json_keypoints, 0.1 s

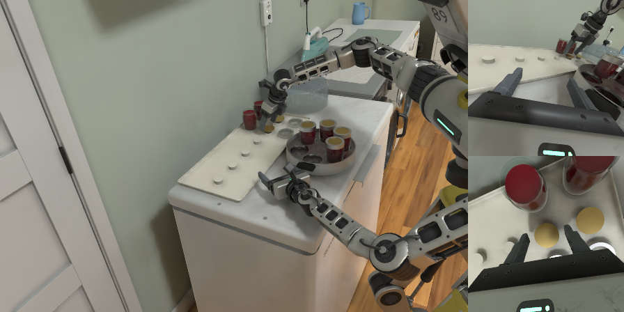R 466 -593 892, 29 -24 -93, -65 -76 0, 70. L 477 -261 897, 37 -93 -9, -93 -37 0, 90. Base. Camera 566 759 1619, 3 -84 -54, -99 3 -10
{"right": {"points": [432.0, -564.1, 1003.2, 495.7, -559.1, 892.1, 437.2, -627.4, 891.9]}, "left": {"points": [432.8, -149.8, 907.8, 425.9, -281.1, 897.2, 527.8, -240.7, 897.0]}, "base": [0.0, 0.0, 0.000]}

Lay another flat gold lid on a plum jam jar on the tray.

{"right": {"points": [432.3, -563.1, 992.2, 496.0, -558.2, 881.1, 437.5, -626.4, 880.9]}, "left": {"points": [433.0, -150.1, 907.5, 426.1, -281.4, 896.9, 528.0, -241.0, 896.7]}}
